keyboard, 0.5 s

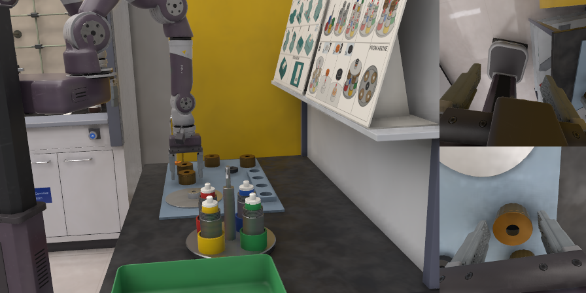R -119 407 1368, 0 100 -1, -99 0 -11, 73. L -429 211 1628, 0 100 0, 96 0 -29, 94. Base. Camera 442, -1 23 97, 100 4 0

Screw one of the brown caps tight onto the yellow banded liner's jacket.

R> a1 s1 x31
